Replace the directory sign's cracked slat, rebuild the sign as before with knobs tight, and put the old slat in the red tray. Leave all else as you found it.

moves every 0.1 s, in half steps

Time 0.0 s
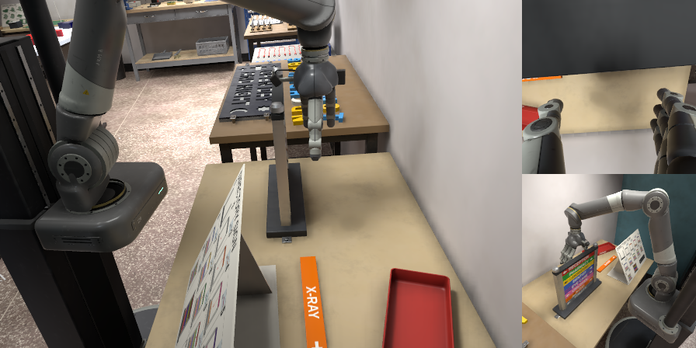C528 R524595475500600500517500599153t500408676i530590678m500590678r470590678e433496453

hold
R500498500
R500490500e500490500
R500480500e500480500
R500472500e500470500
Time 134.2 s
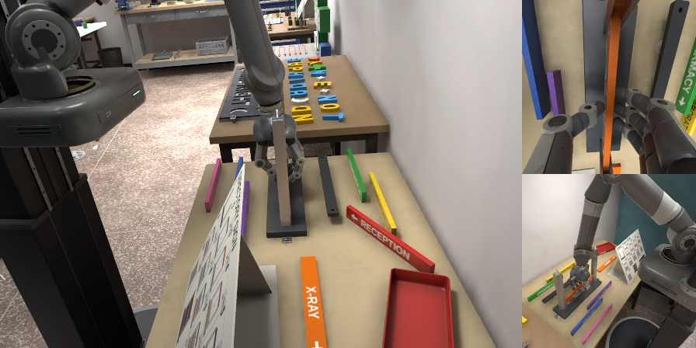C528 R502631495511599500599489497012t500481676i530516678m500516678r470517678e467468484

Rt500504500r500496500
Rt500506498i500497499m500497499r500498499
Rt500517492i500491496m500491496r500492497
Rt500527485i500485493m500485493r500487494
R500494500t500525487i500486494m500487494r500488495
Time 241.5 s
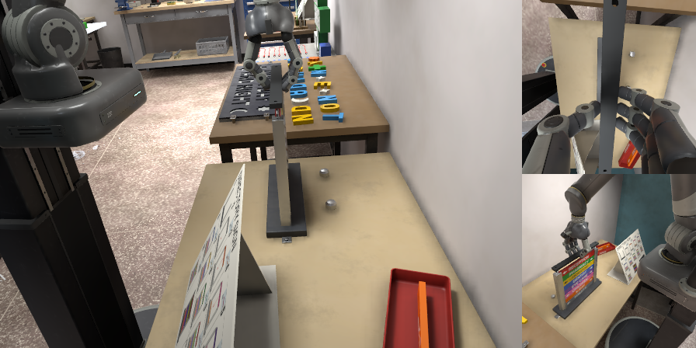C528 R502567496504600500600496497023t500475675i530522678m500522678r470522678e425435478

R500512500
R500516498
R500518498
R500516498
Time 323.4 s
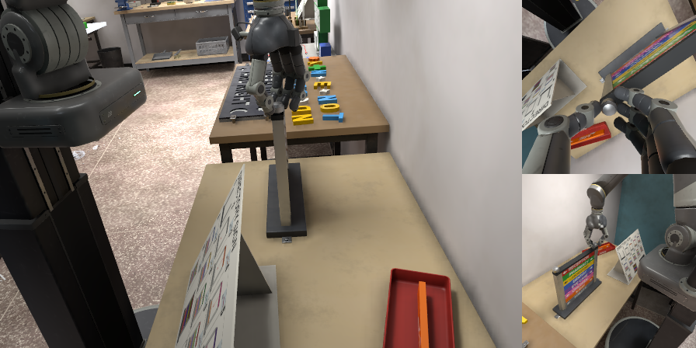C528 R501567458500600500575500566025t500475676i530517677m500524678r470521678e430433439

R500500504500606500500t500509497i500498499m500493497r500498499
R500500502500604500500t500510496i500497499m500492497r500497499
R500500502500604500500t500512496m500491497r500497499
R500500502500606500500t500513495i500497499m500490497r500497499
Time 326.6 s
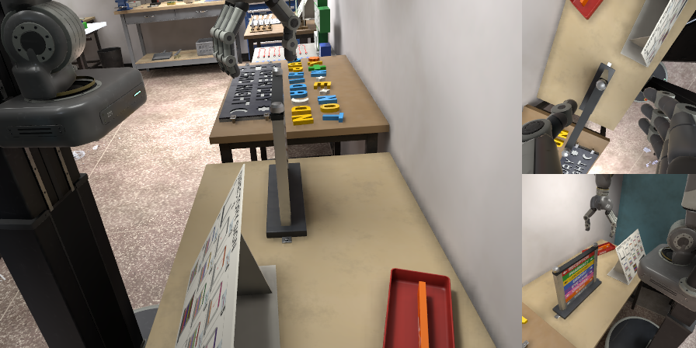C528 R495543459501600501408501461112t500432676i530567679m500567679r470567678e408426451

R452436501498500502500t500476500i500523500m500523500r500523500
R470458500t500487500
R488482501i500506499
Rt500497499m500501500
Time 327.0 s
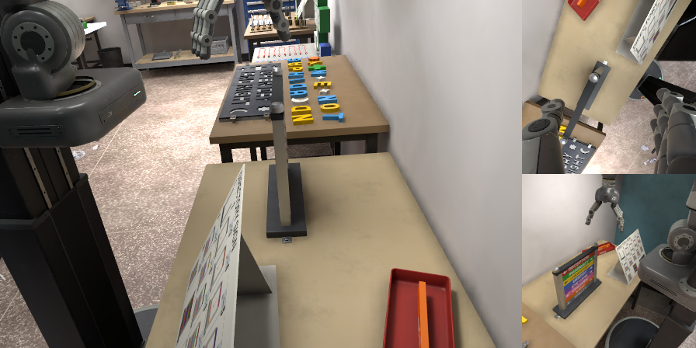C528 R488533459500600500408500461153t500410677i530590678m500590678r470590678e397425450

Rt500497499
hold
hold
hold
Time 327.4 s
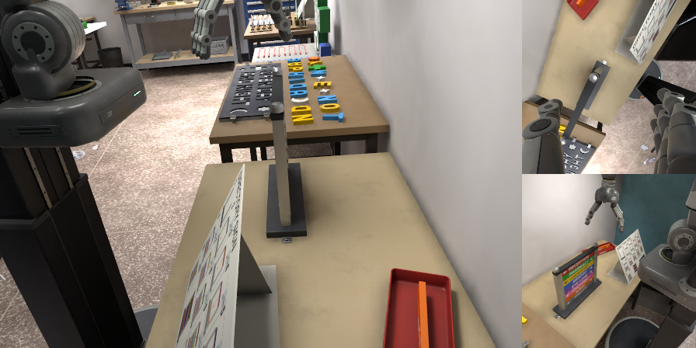C528 R488533459500600500408500461153t500407676i530590678m500590678r470590678e397425450

hold
hold
hold
hold
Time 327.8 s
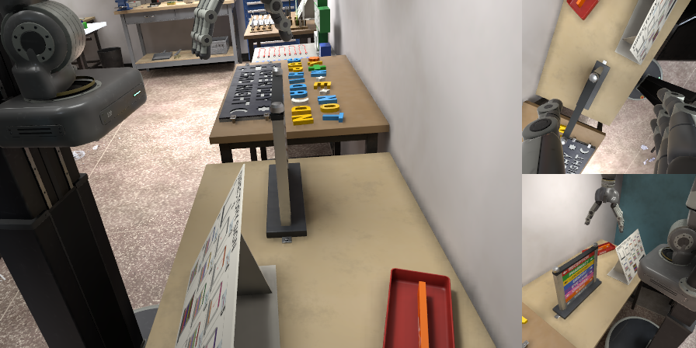C528 R488533459500600500408500461153t500407676i530590678m500590678r470590678e397425450

done
